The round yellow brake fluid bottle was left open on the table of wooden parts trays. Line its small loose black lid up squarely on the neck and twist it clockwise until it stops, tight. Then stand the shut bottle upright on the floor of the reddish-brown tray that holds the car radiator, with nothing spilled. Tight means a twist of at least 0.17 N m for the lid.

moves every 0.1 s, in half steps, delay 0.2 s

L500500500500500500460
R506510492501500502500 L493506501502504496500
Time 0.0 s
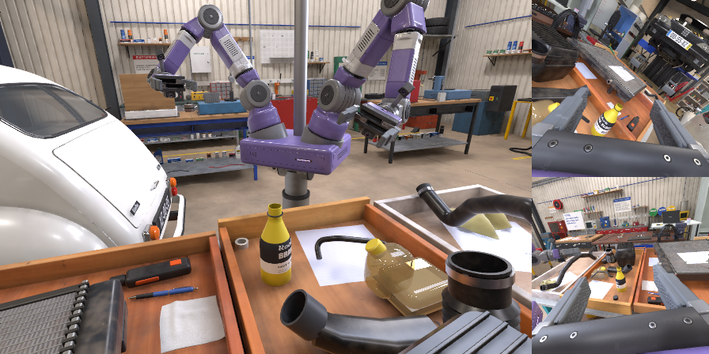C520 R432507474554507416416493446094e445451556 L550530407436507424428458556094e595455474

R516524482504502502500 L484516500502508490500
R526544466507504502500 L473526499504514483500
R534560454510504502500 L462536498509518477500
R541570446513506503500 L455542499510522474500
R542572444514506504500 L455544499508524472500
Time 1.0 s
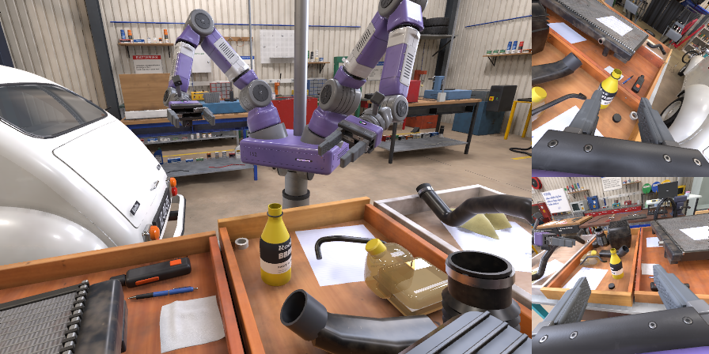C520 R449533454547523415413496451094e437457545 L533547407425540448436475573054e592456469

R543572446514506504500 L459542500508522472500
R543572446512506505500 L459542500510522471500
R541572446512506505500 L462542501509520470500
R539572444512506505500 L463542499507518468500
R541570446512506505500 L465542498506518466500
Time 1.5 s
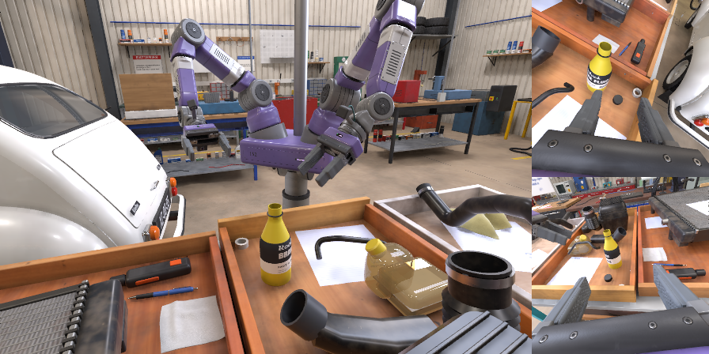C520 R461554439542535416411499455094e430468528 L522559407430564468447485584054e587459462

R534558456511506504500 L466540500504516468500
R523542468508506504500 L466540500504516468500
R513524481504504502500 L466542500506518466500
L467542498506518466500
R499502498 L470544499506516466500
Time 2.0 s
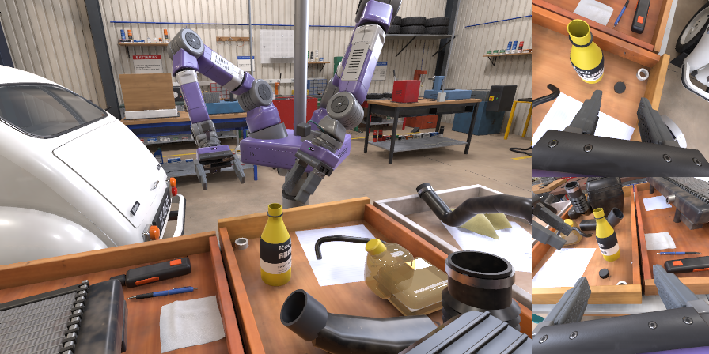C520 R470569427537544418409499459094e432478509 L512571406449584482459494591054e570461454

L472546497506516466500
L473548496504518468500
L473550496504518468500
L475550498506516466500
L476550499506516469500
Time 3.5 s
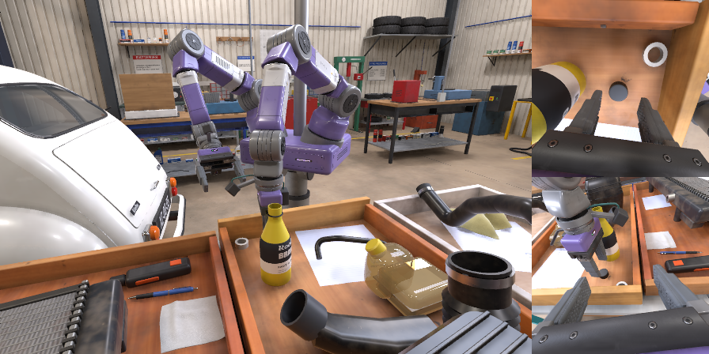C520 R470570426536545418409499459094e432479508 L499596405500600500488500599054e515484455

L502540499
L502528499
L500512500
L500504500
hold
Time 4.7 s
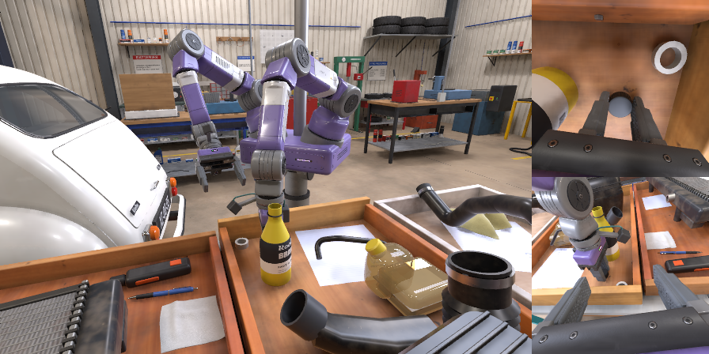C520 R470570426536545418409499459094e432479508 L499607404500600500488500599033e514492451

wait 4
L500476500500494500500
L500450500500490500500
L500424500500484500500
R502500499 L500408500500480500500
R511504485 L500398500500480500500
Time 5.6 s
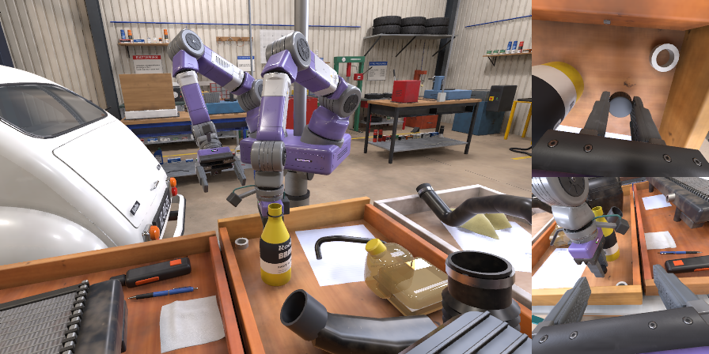C520 R470570426536545418409499459094e432479508 L499600404500600500482500598032e514489453

R526508468 L500398500502478499500
R543514449 L502398496502478499500
R554518437 L501400489500478500500
R559520430503502500500 L503408469500476500500
R561522429 L506418448502474499500
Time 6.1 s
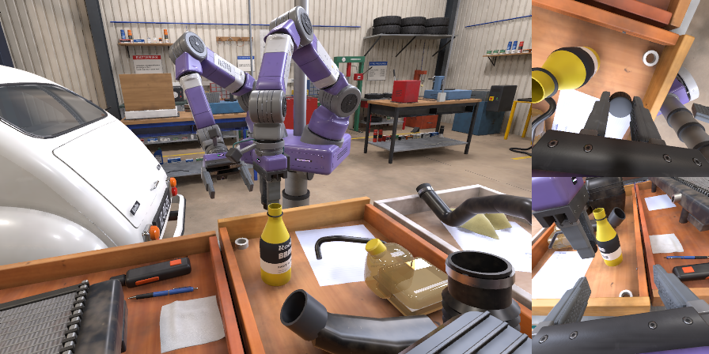C520 R477572418536544418409500459094e436481502 L500572403500600500462500593032e517473462

R559522430500502500500 L509440426502474499500
R555520434500502500500 L510464414500476500500
R543516449 L509482426500482500500
R529510466e523520478 L506492448500488500500
R513504484e510512490 L502498475498494501500
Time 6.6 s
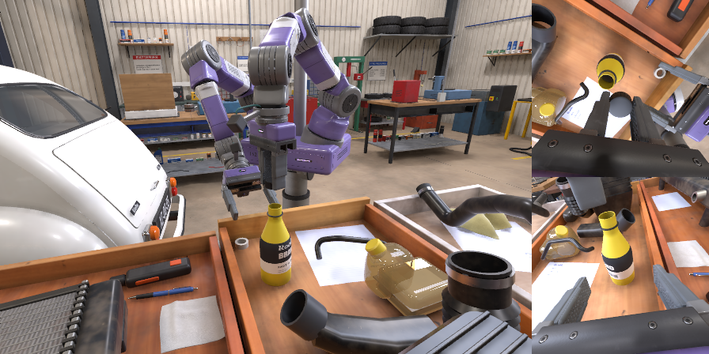C520 R493578399535545418408500460094e449489486 L502555386500600500442500581032e520475457

Re503502497
R500498500
hold
R500500497
R504506486 L502508499
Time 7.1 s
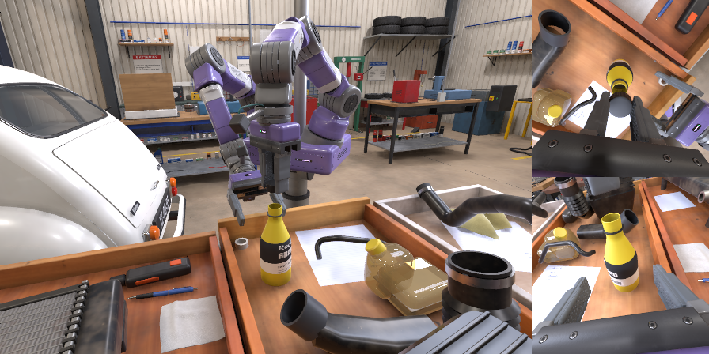C520 R496578396535545418408500460094e453492483 L502554381500600500439500579032e521481452

R513516471 L500518497
R520526452 L500522497
R526534440 L499518496
R526532440 L500510497
R522528448
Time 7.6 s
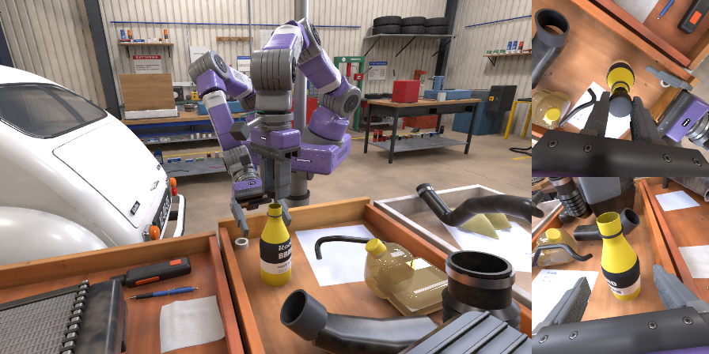C520 R499583388535545418408500460094e456497480 L502558381500600500439500579032e521482451

R517520460
R511514473
R504508486
hold
hold
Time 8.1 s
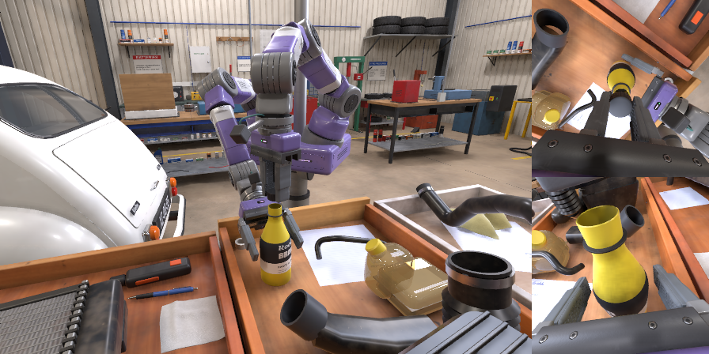C520 R504589377535545418408500460094e462509474 L502558381500600500439500579032e521482451

R498500501500500500460
R500500500500500500460
R500500500500500500460
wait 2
R500500500500500500460
R500500500500500500460
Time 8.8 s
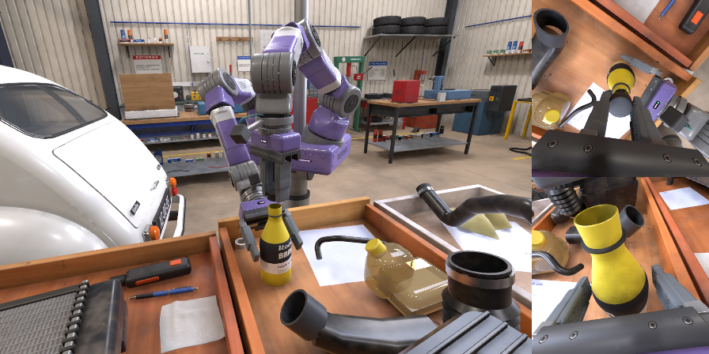C520 R504589377535545418408500460083e462510474 L502558381500600500439500579032e521483451

R500500500500500500490
R500500500500500500490
R500500500500500500490
hold
hold
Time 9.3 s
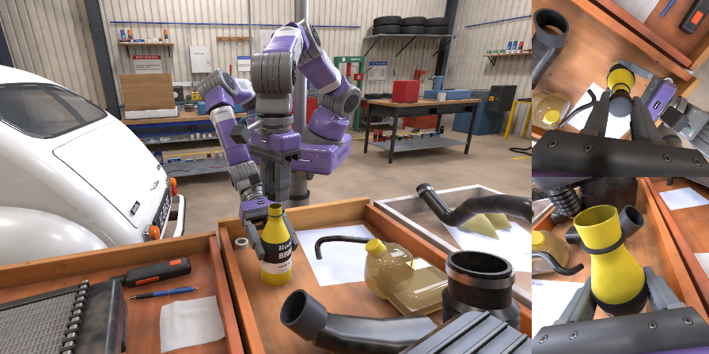C520 R504589377535545418408500460067e462510474 L502558381500600500439500579032e521483451

hold
hold
L498502501500500500504
L498508501
L498510501
L500512500
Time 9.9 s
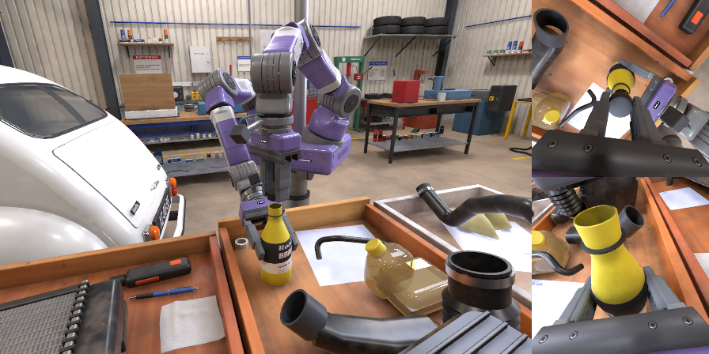C520 R504589377535545418408500460067e462510474 L502559381500600500439500579032e521483451

L500512500
L500512500
L500510500
L500510500
L500512500
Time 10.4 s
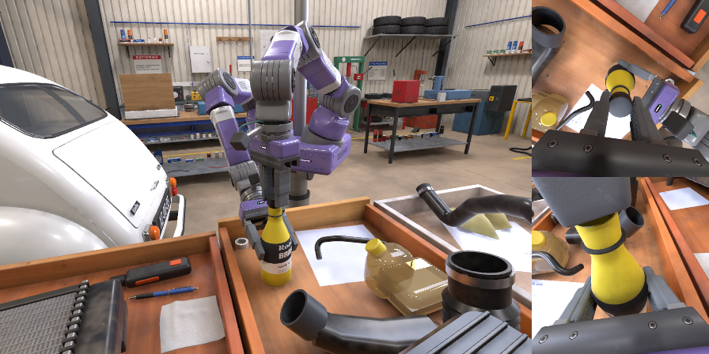C520 R504589377535545418408500460067e462510474 L502562381500600500439500579032e520484451

L500512500
L500510500
L500510497
L502508499
hold
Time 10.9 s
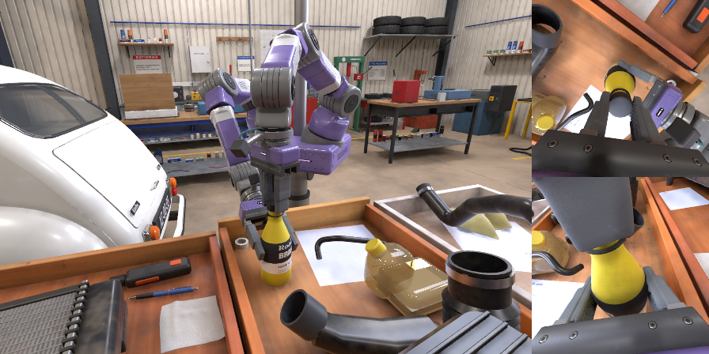C520 R504589377535545418408500460067e462510474 L502565381500600500439500579032e520485450

hold
L500504500500534500500
L500504500500568500500
L500504500500590500500
L500504500500602500500
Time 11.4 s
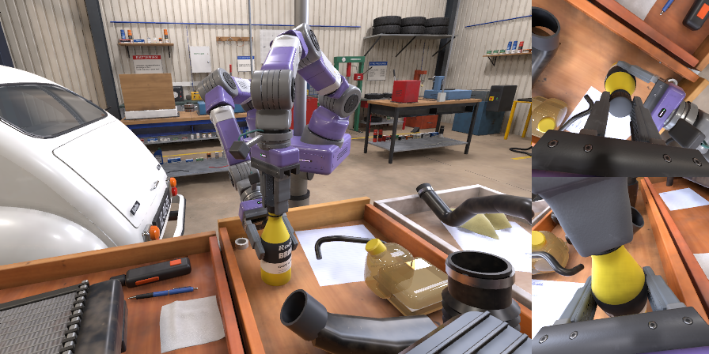C520 R504588377535545418408500461066e462510474 L502565381500600500447500585032e520485450

L502504499500608500500
L502504499500610500500
L502504499500610500500
L499504498500610500500
L500504497500610500500
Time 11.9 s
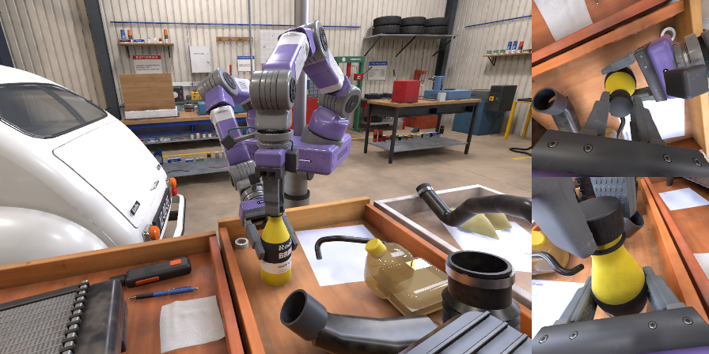C520 R504588377535545418408500461066e462510474 L502565381500600500537500593032e526483448

L500504497500610500500
L500504497500610500500
L499504498500604500500
L499504498500578500500
L499504498500552500500
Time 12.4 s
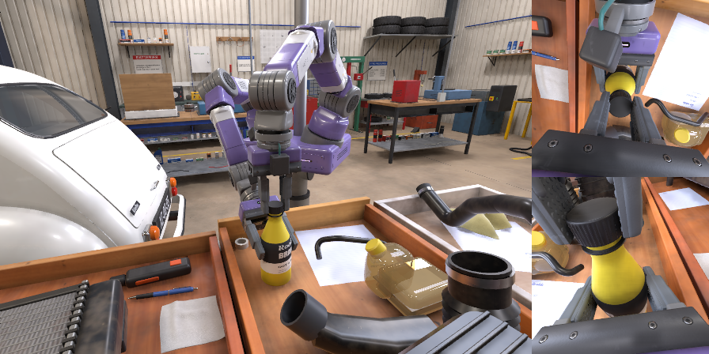C520 R504588377535545418408500461066e462510474 L502566381500600500599500516032e531482445

L499504498500540500500
L499504498500538500500
L499504498500536500500
L499504498500542500500
L499504498500568500500
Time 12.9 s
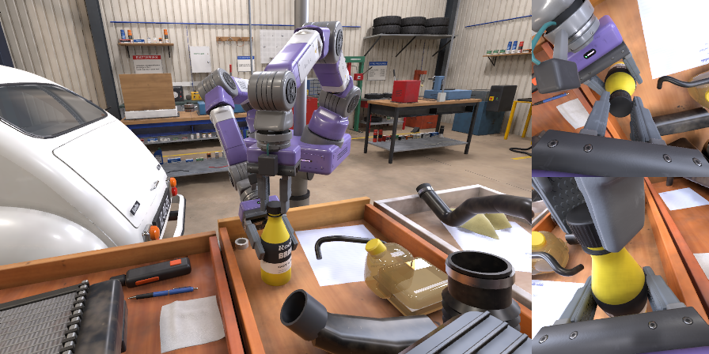C520 R504588377535545418408500461066e462510474 L502566381500600500593500464032e534483444

L499504498500588500500
L499504498500576500500
L499504498500552500500
L499504498500540500500
L499504498500538500500
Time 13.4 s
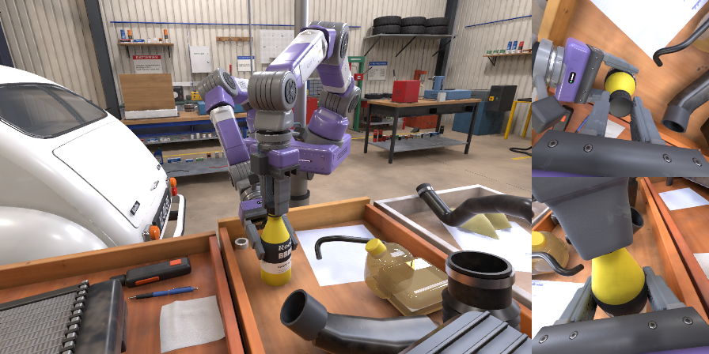C520 R504588377535545418408500461066e462510474 L502566381500600500557500418032e537483442

L499504498500538500500
L499504498500536500500
L499504498500536500500
L499504498500536500500
L499504498500538500500
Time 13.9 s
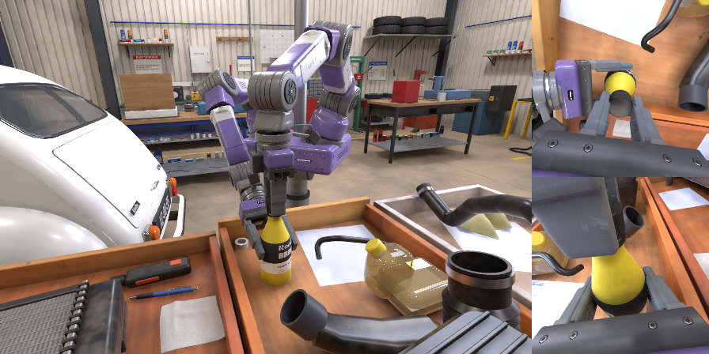C520 R504588377535545418408500461066e462510474 L502566381500600500528500404032e538483441

L499504498500538500500
L499504498498536501500
L499504498498540501500
L499504498500560500500
L499504498500580500500
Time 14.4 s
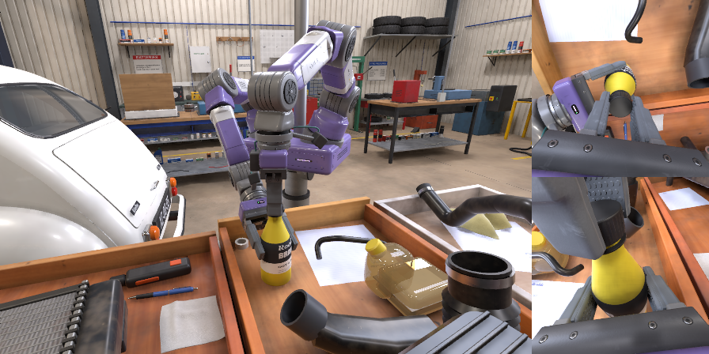C520 R504588377535545418408500461066e462510474 L502566381500600500491500400032e540484441

L499504498500580500500
L499504498500572500500
L499504498500560500500
L500504500500550500500
L500504500500534500500
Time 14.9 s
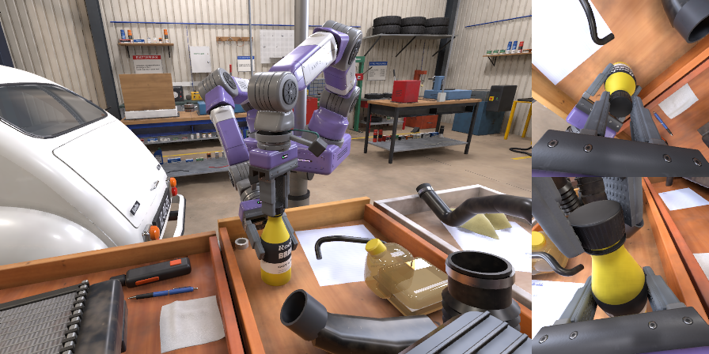C520 R504588377535545418408500461066e462510474 L502566381500600500433500426032e543485439

L500504500500520500500
R500500500500500500500 L500500500500498500500
hold
L499500498500498500500
R499502498
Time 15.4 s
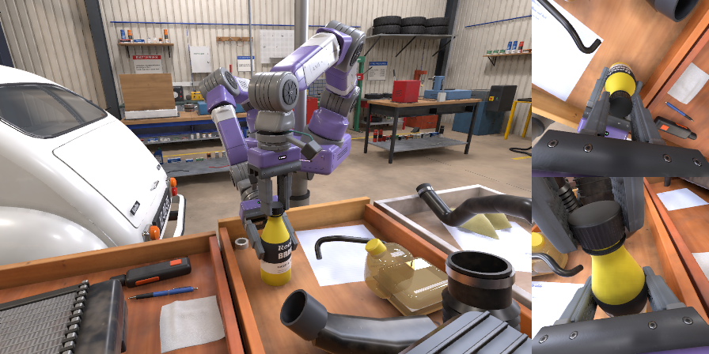C520 R504588377534545417408500462066e463509474 L502566381500600500418500442033e544485439

hold
L500500500500500500518
hold
hold
hold
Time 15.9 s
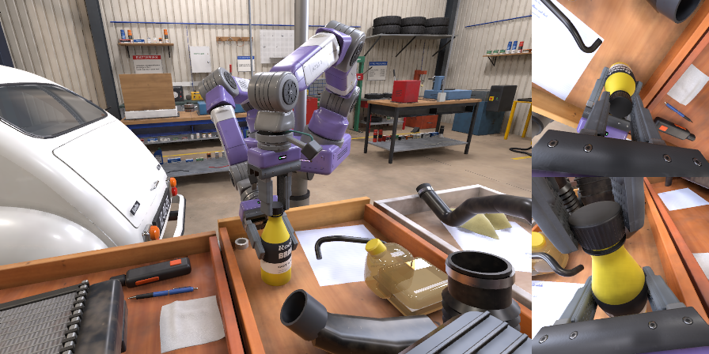C520 R504588377535545418408500461066e463509474 L502566381500600500419500442032e544485439

hold
L499484498
L500460500
L507438499498500501500
L518426500495500504500
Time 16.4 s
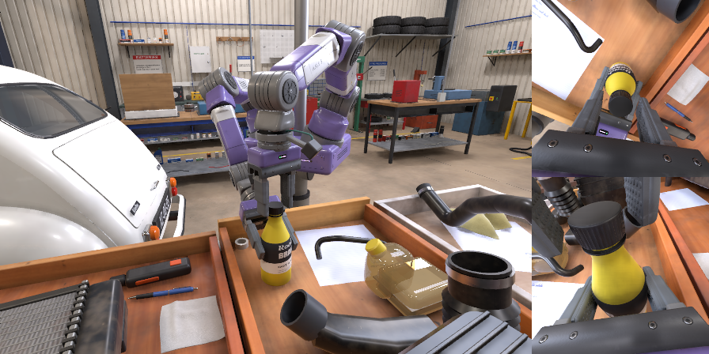C520 R504588377534545418408500462066e463509474 L502566381500600500419500442050e544485439

L526440500486500509500
L529466497476500515500
L534482498471500519500
R499500498 L538488499470500520500
R499482498500504500500 L541490500470500520500
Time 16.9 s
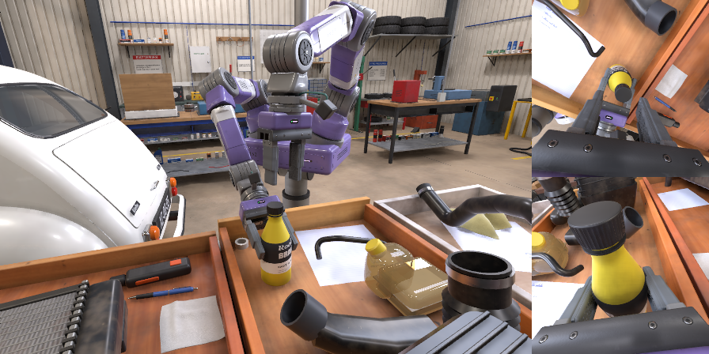C520 R504588377534545418408500462066e463509474 L506550381495600492419491442050e553471445

R497456500500508500500 L541490500470500520500
R497420497500512500500 L543488501470500520500
R493400498500516500500e552400516 L544488503470500520500
R462412495498520501500e552412519 L544488503471500519500
R424442493498522501500e532442517 L544488500471500519500
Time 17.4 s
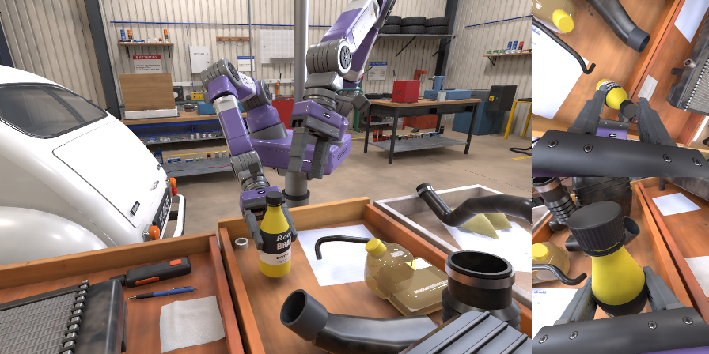C520 R503580377530546416406500467066e466500475 L518547380476589461424458450050e569458458

R396472493499520498500e505472512 L541488500470500520500
R388490494499518498500e479492507 L538486502471500519500
R386500493500520500500e463506505 L534488503476500515500
R387502495500520500500e458510506 L524492501483500511500
R387502495500518500500 L513498500489500506500
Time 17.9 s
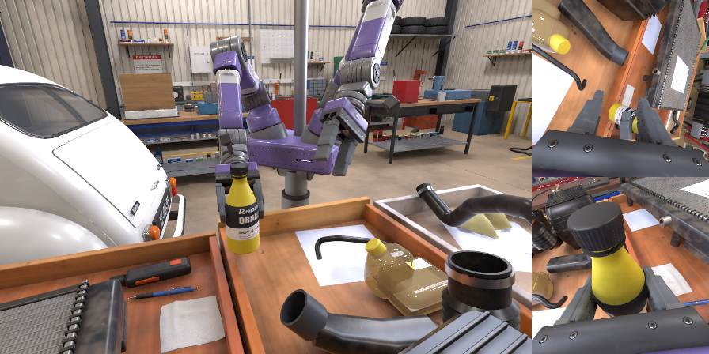C520 R486567375516545412402500483066e471486479 L529544381463571441433435464050e578453467

R387500495498518501500 L504498499
R385502496498518501500
R385502496500518500500
R388502496500518500500
R390502495500518500500
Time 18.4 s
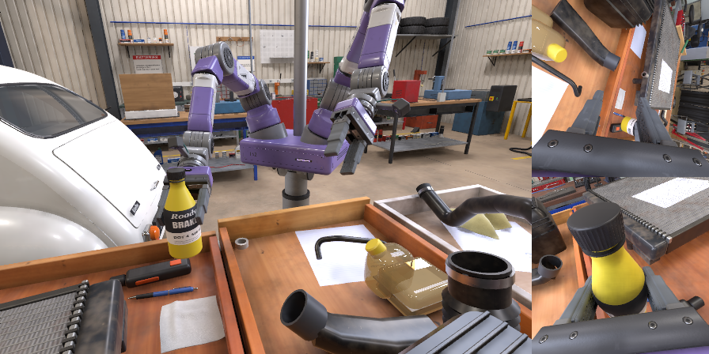C520 R451568374498545411400500502066e459490480 L533542381458561433438427472050e580453468

R388502496500518500500
R387500498498518501500
R387504498500518500500
R390506495500518500500
R407532497498516501500
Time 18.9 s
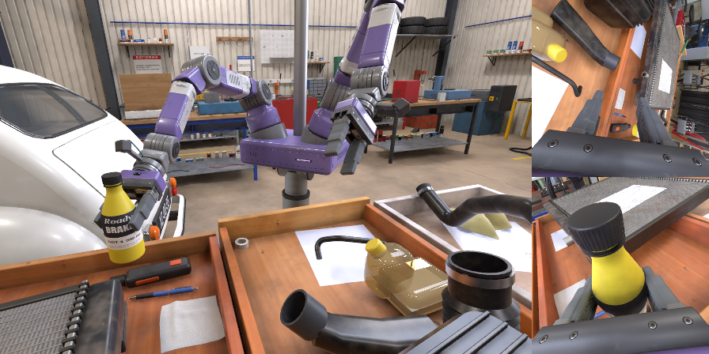C520 R420569372483545412402500519066e448499482 L533542381458561433438427472050e580453468

R431562498498512501500
R460576499500506500500
R484568500
R500550500
R503532500
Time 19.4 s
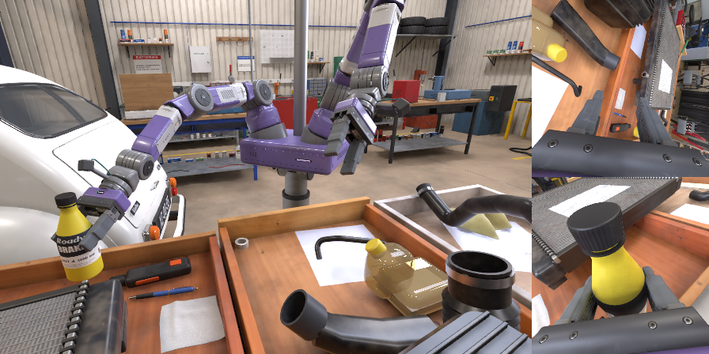C520 R398580371472545415405500531066e441523484 L533542381458561433438427472050e580453468

R503514500
R500504500
R500502500500500500500
hold
R500504500500500500528
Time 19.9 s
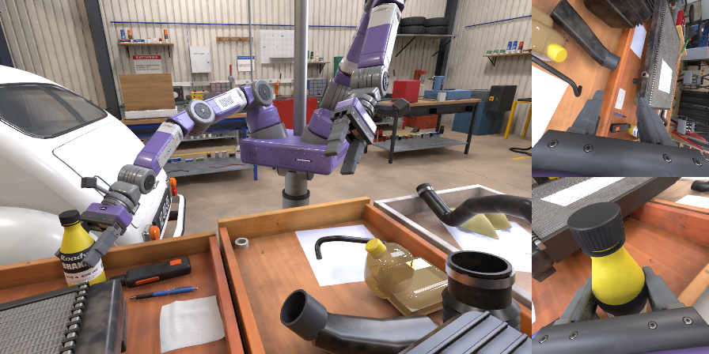C520 R398588371472545415405500531066e441533485 L533542381458561433438427472050e580453468

hold
hold
hold
hold
hold
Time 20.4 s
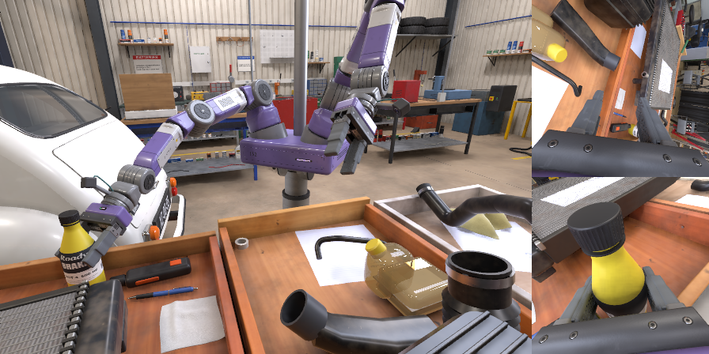C520 R397588371472545415405500531070e441533485 L533542381458561433438427472050e580453468

R503498500
R513494503
R510490512
R502486524
R502488527
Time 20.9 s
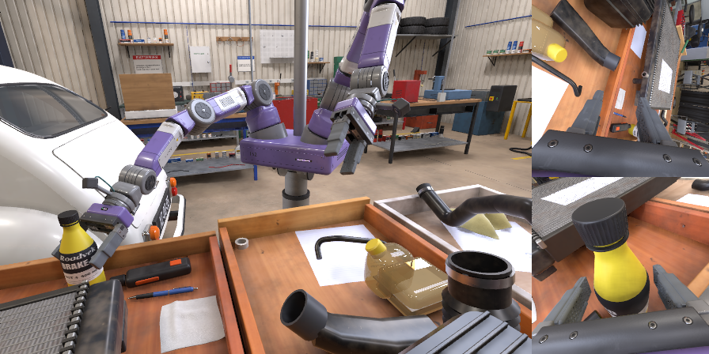C520 R399588371473545415405500531094e442530484 L533542381458561433438427472050e580453468

R511476538503498500500
R520462559504496499500
R524448573509494498500
R529442580515488496500
R529442572516484494500
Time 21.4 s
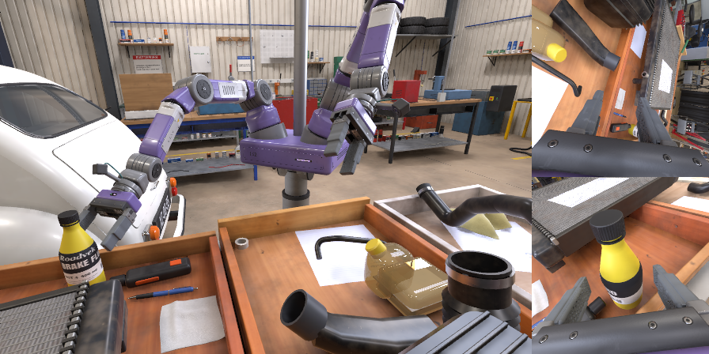C520 R400583380473546415405500530094e441508485 L533542381458561433438427472050e580453468

R525452555515486496500
R518468534512490498500
R509486514
hold
hold
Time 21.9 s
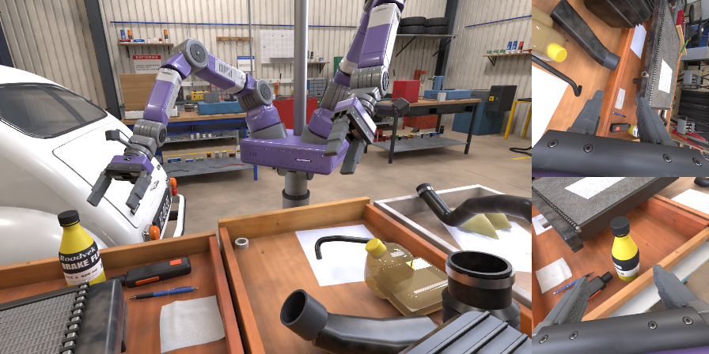C520 R407569399483557419402500520094e437485498 L533542381458561433438427472050e580453468

hold
hold
hold
R500500500
hold
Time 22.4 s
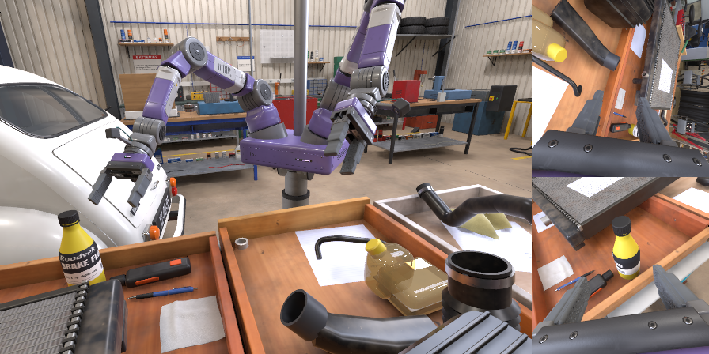C520 R407568399484557420402500519094e436485498 L533542381458561433438427472050e580453468

hold
hold
hold
hold
hold
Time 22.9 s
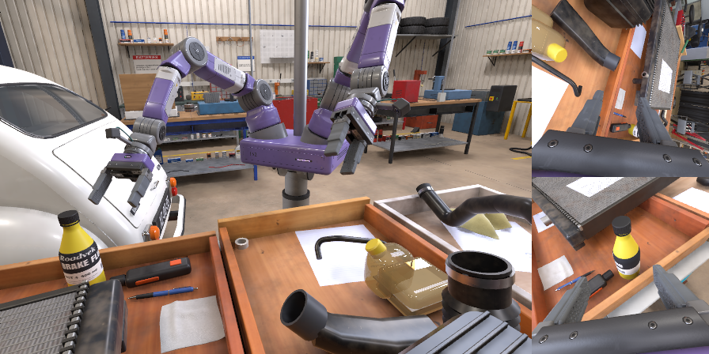C520 R407568399484557420402500519094e436485498 L533542381458561433438427472050e580453468

hold
hold
hold
hold
hold
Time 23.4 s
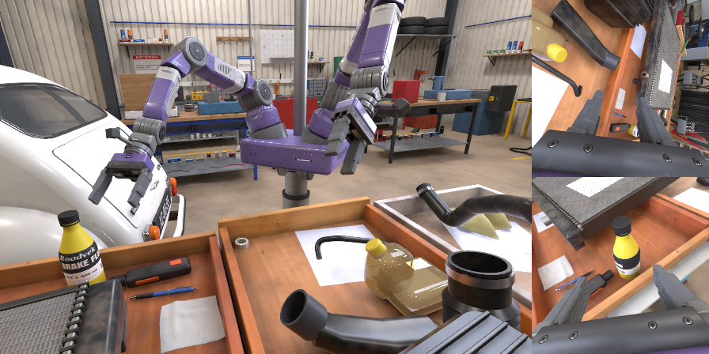C520 R407568399484557420402500519094e436485498 L533542381458561433438427472050e580453468

done
